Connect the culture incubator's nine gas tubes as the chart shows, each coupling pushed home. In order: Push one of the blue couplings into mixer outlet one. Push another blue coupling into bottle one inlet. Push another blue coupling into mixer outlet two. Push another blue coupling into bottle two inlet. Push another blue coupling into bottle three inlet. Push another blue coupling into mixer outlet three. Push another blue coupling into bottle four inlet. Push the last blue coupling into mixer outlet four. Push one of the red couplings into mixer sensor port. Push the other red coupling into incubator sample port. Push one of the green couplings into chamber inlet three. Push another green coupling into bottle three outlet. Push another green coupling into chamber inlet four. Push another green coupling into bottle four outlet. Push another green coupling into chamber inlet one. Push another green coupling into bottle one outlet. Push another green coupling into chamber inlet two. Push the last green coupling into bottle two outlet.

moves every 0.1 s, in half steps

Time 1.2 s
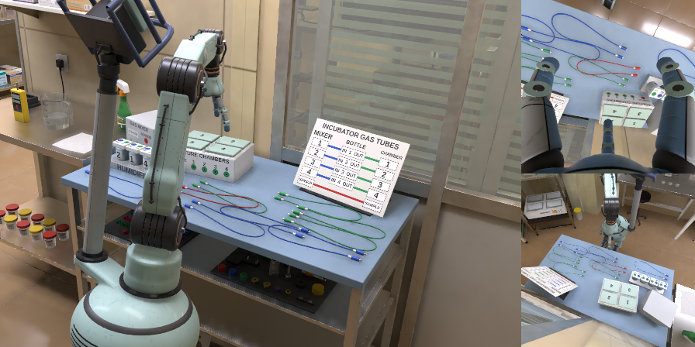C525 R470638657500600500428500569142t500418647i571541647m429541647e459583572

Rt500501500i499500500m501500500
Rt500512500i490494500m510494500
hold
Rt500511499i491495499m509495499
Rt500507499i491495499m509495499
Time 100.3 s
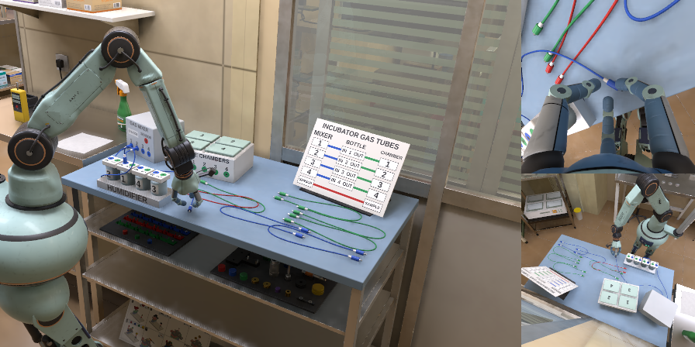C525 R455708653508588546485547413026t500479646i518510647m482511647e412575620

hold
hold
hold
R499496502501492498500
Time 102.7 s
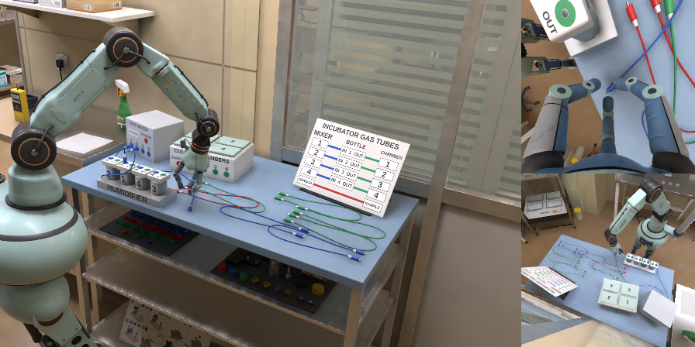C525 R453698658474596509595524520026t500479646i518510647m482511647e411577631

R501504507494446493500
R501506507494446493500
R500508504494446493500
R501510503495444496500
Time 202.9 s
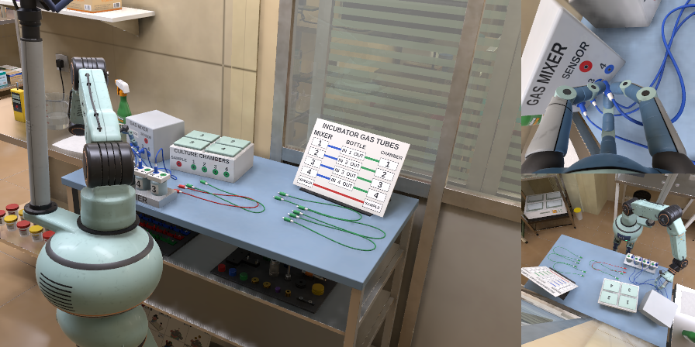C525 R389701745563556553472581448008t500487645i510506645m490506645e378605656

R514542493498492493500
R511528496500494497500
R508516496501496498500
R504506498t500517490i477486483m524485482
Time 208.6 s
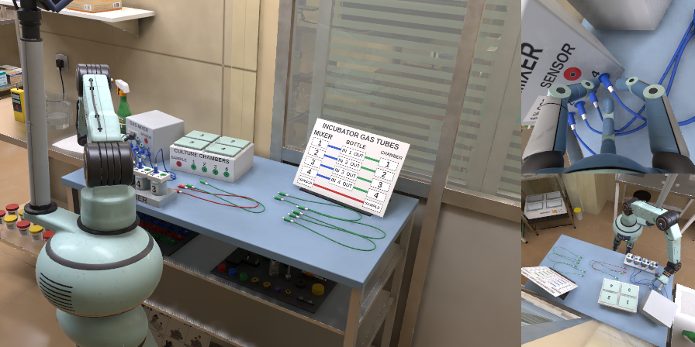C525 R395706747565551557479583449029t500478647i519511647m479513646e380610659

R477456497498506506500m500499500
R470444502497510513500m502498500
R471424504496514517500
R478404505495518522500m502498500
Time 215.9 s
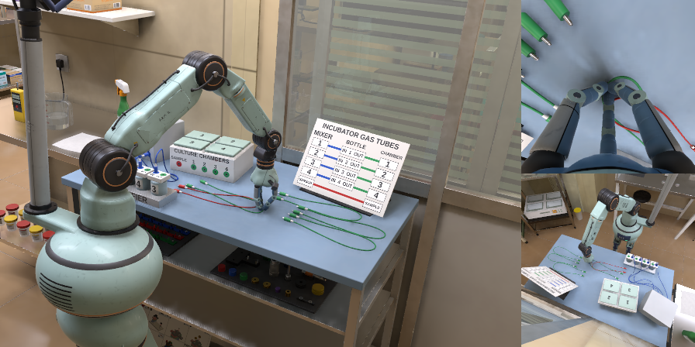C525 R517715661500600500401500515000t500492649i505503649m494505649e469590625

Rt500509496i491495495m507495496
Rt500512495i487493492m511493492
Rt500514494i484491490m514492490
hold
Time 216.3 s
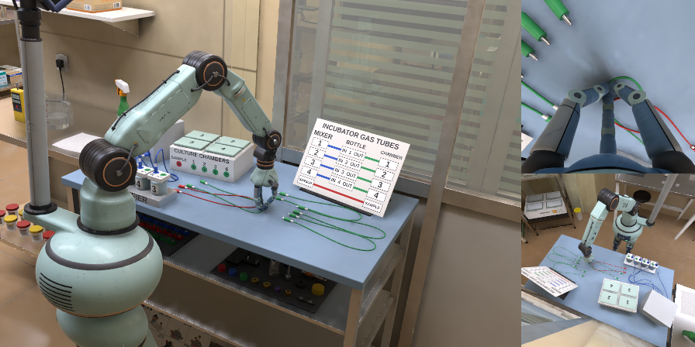C525 R517715661500600500401500515000t500494648i505503649m495504648e469590625

hold
hold
R499504489
R498504477
R498502465i484490490
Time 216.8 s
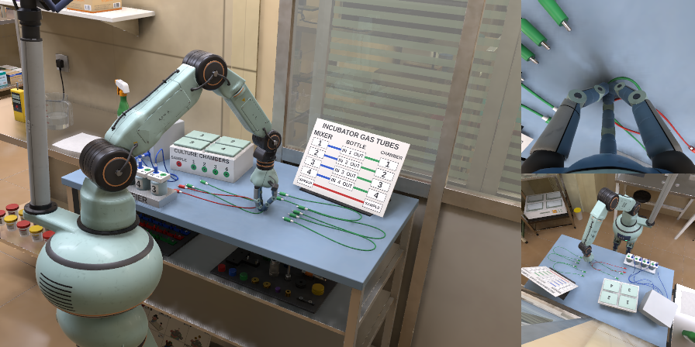C525 R517715659500600500401500515000t500495648i505504649m495504648e469589624

R498502452
R500502440
R503502433
R510502431
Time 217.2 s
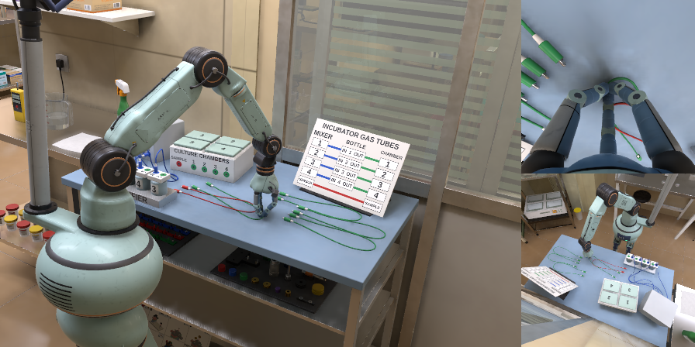C525 R517715647500600500401500515000t500495648i505504649m494504648e470586619

R515500432
R520500434
R524502437500500500500
R528502438
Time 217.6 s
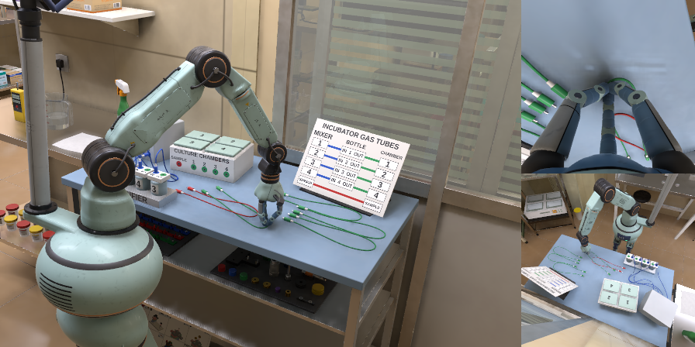C525 R521715633500600500401500515000t500495648i505504649m494504648e472584611

R532502439
R536502444
R538502444
R540502445
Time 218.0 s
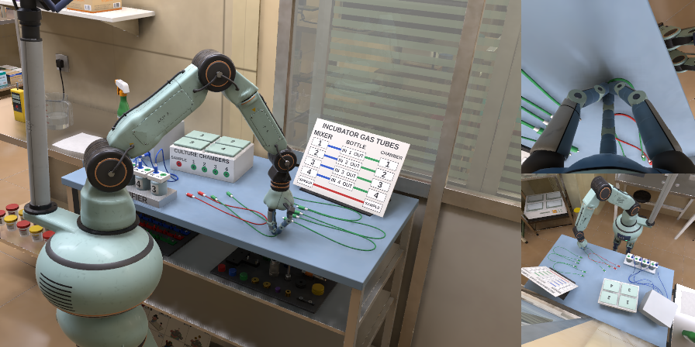C525 R529715620500600500401500515000t500495648i505504649m494504648e477585605

R542502446
R546502447
R546502450
R549502452
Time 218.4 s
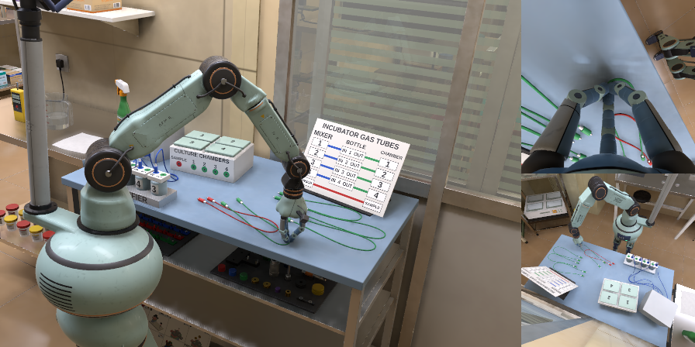C525 R538715608500600500401500515000t500495648i505504649m494504648e481588598

R551502454
R554502453
R552502455
R552502455
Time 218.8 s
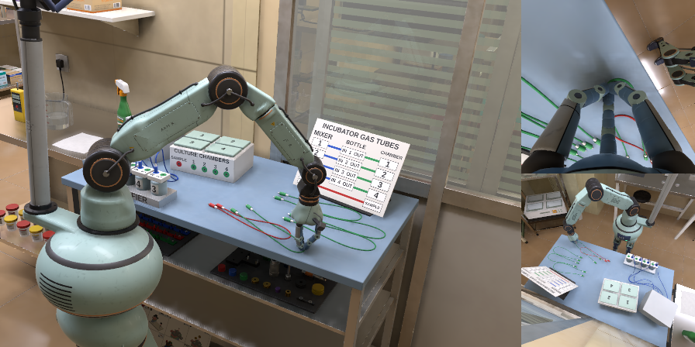C525 R549715598500600500401500515000t500495648i505504649m494504648e487593592

R554502456
R554504459
R554504462
R550504464
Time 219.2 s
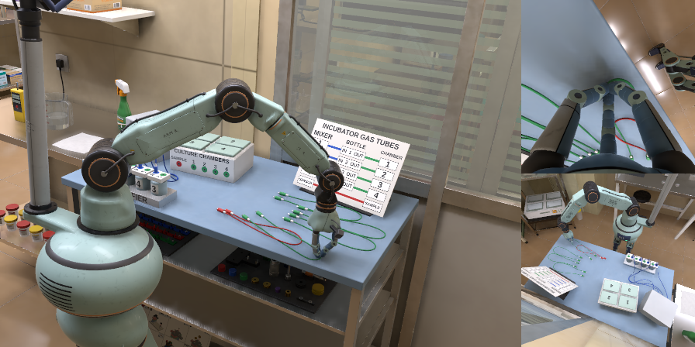C525 R561715589500600500401500515000t500495648i505504649m494504648e492600587

R544504469
R539504475
R531504481
R523504485
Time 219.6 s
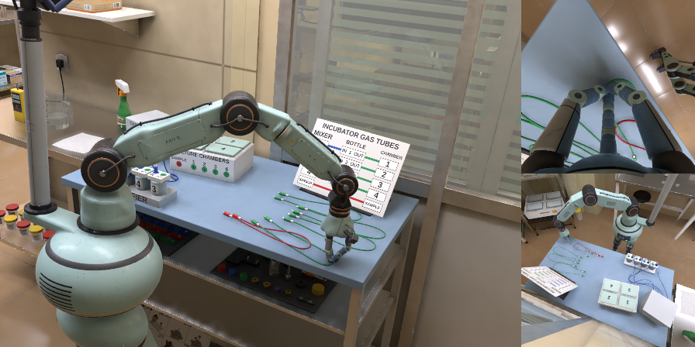C525 R569715584500600500401500515000t500495648i505504649m494504648e496607583

R516504490
R509506495t500506496i491494493m509494494
Rt500495498i502500496m498500497
Rt500487499i511505498m491505498
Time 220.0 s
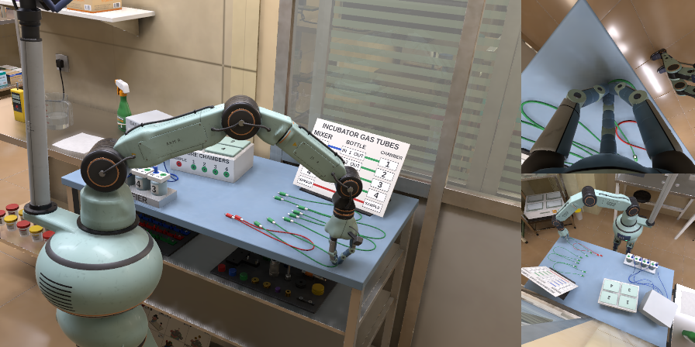C525 R571715582500600500401500515000t500494647i506504648m493504648e496609582

R502502501t500486500i512506499m489505499
Rt500488501i512506500m491505501
R499494502t500494500i509504500
R499486502t500499500i507503500
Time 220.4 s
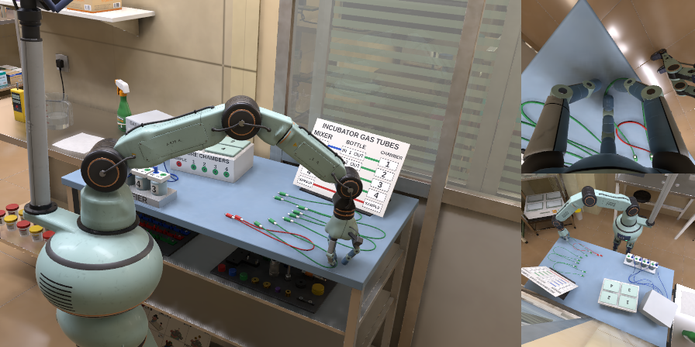C525 R571715582500600500401500515022t500479647i516510646m485509646e496609582

R500476500t500501500m498501500
R500464500m497501500
R500454500t500501500i502500501
R500450500i499499501m499500500
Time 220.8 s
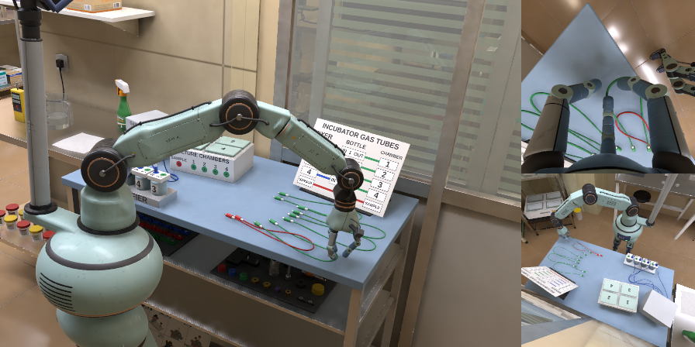C525 R571707582500600500401500515026t500480647i521512646m483510646e494605582

R500454500i497498500m501499500
R500472500i496498500
R500492500
Ri498499500
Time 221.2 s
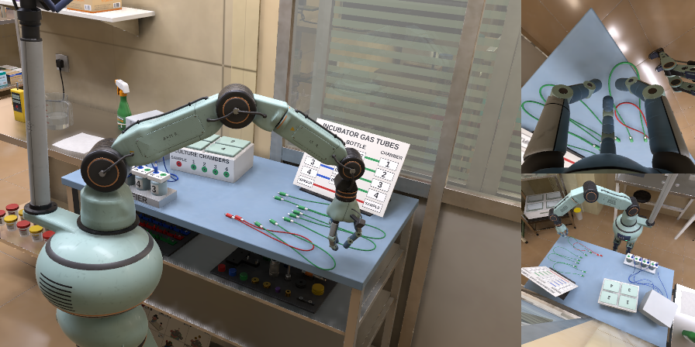C525 R571701582500600500401500515023t500481647i518510647m483510646e493601582

hold
hold
hold
R496494502500508500500
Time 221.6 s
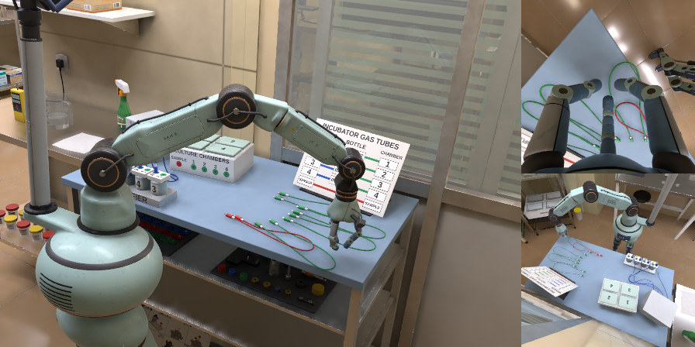C525 R571701582500600500401500515022t500481647i517509646m483509646e493602582

R492488506499518502500
R486484511496526502500
R479482516495532503500
R469482522495542506500
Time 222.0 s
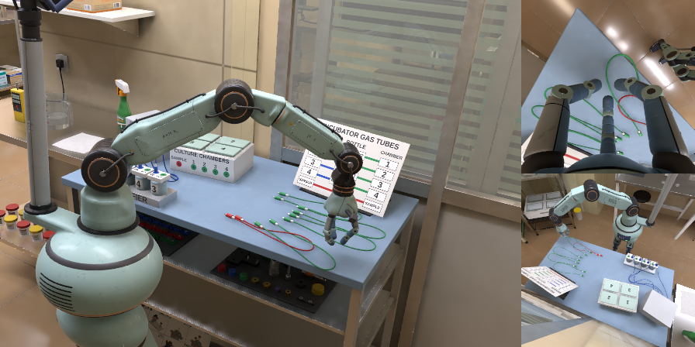C525 R568698584499600498406499533022t500481647i517509646m484509646e491598584

R464482525494548508500
R460484530491550508500
R455484533491554508500
R451488535491554508500
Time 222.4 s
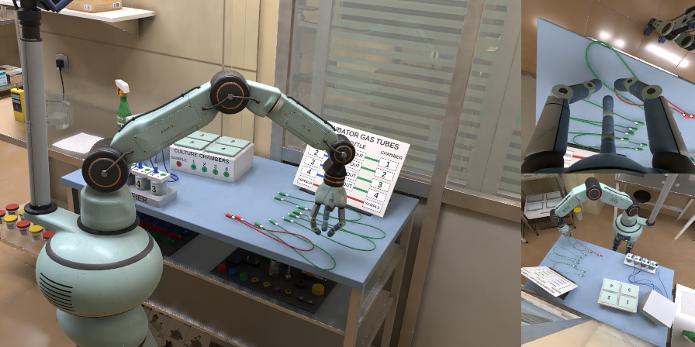C525 R559694590492599494425498566022t500481647i517509646m484509646e487593588

R450490536491554508500
R450494536491554508500
R448494538491554508500
R447494537491554508500
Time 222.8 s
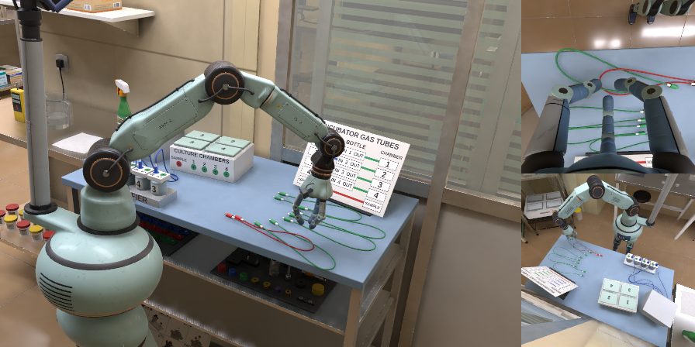C525 R548693598484598492457500590022t500481647i517509646m484509646e483589593

R446494538491554508500
R446498538491554508500
R444498540491554508500
R444498540491554508500
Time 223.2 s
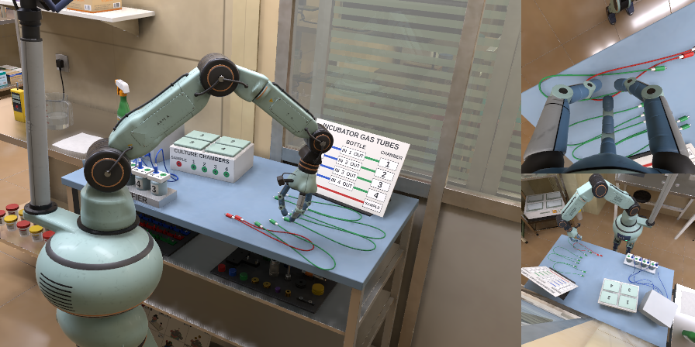C525 R536692607476597493496506600022t500481647i517509646m484509646e479585597

R446498541491554508500
R447498539490554510500
R447500539490552510500
R446500538490552510500
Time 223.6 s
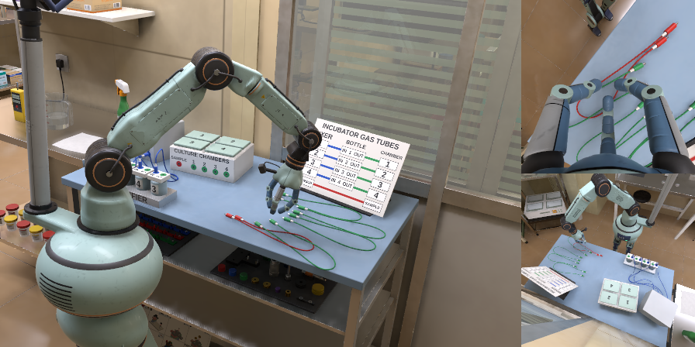C525 R524691615468595497535514593022t500481647i517509646m484509646e475581600

R444500540490554510500
R448500538490554510500
R448500538488554508500
R450502536488552508500
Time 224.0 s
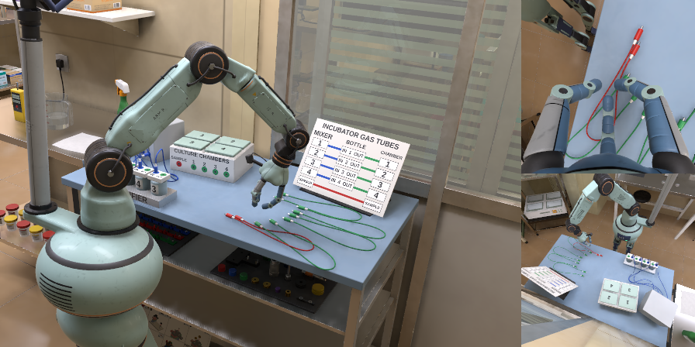C525 R512692624463593503568525570022t500481647i517509646m484509646e471578602

R450504539490552510500
R451506538490552510500
R452506536488554511500
R455508536488552511500
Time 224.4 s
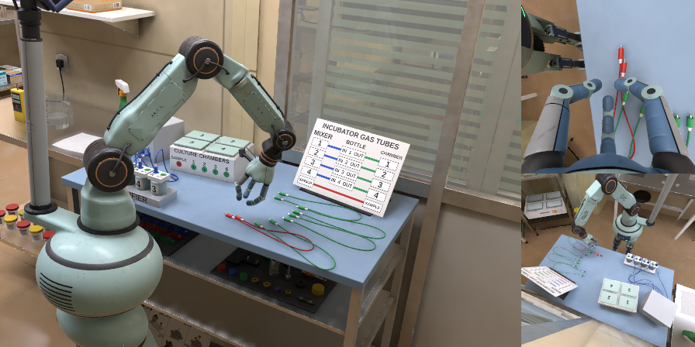C525 R501693633459591511587535535022t500481647i517509646m484509646e468576605

R458512533488552508500
R461516532487552510500
R465518531488552511500
R470524527490552510500
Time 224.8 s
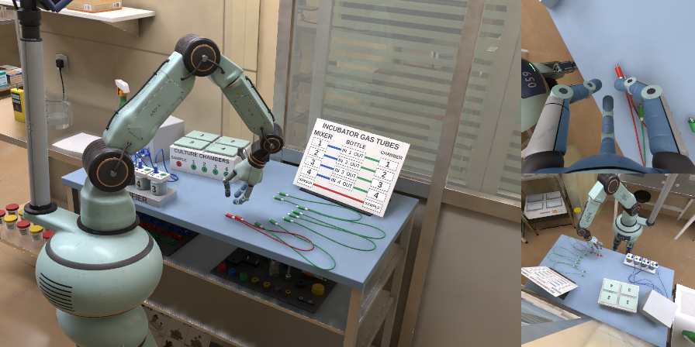C525 R492696640458589518590543496022t500481647i517509646m484509646e465575607

R474530523488550508500
R480532518488544508500
R486530514491538508500
R490526510492532506500
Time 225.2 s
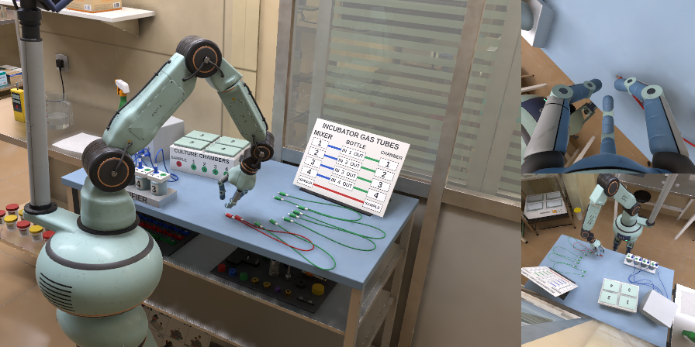C525 R487703644460588525580547463022t500481647i517509646m484509646e466577609

R494520508495524503500
R495516506496518502500
R496512505496512502500
hold
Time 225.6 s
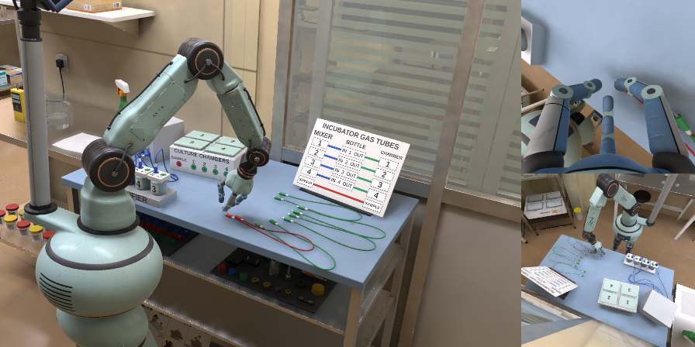C525 R486706646462588527572547449022t500481647i517509646m484509646e467578610

R500500500
hold
hold
hold
R503504500500502500500
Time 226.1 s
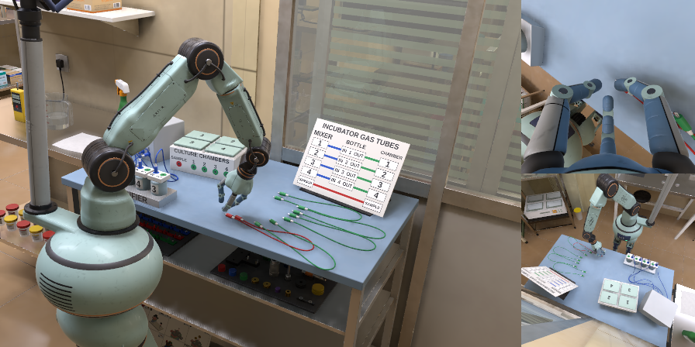C525 R486706646462588527572547449022t500481647i517509646m484509646e467578610

R504510501
R504512501
R504510501
R504510498
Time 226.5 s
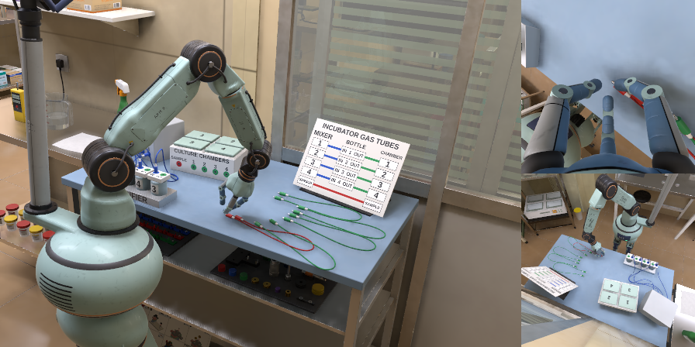C525 R487709646462588527572547449022t500481647i517509646m484509646e469580611

R504510498500502500500
R504510501
R504510501
R504510501
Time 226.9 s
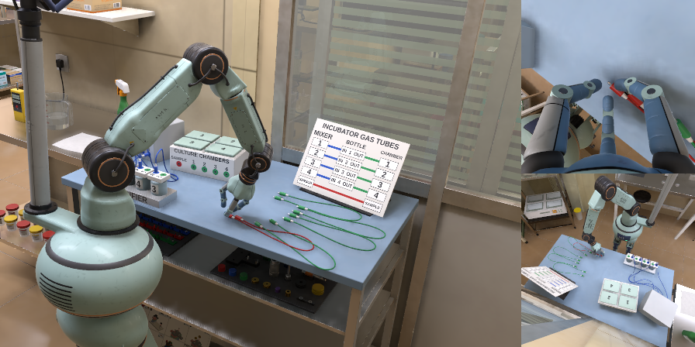C525 R488711646462588528571547448022t500481647i517509646m484509646e470582611

R504510501
R502512501
R500512500
R500508500
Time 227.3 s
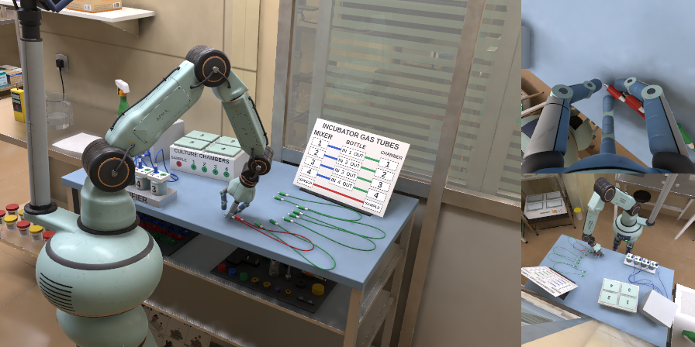C525 R488713646462588528571547448022t500481647i517509646m484509646e472583612

R500506500
R500504500
hold
Rt500505500i496498500m504498500
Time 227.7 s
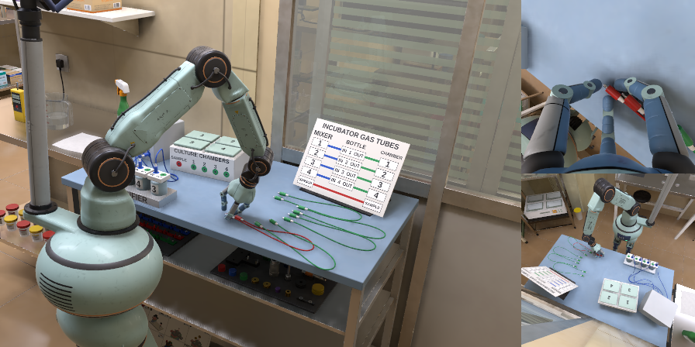C525 R489714646462588528571547448022t500481647i517509646m484509646e472584612

hold
Rt500505500i496498500m504498500
Rt500505500i496498500m504498500
Rt500505500i496498500m504498500
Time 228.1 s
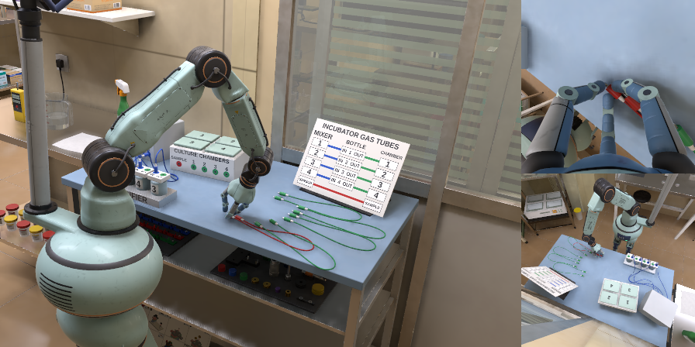C525 R489714646462588528571547448012t500487647i513507647m488507647e472584612

Rt500505500i495497500m504497500
Rt500505500i500500499m500500499
Rt500505500i500501499m500501499
Rt500501499i496499498m504499498
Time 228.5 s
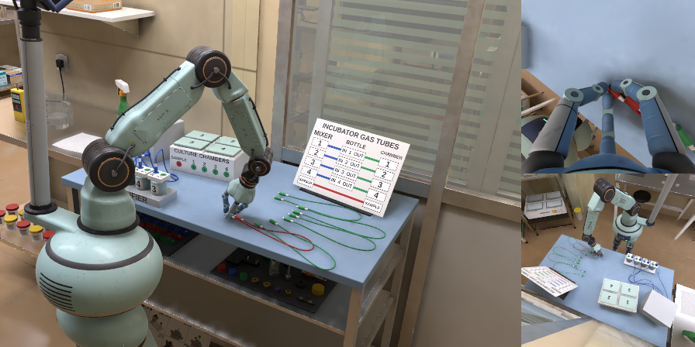C525 R488714646462588528571547448008t500492647i512507647m488507647e472584612

Rt500503497i491495496m509495496
Rt500504497i489494496m510494496
Ri491496496m508496496
hold
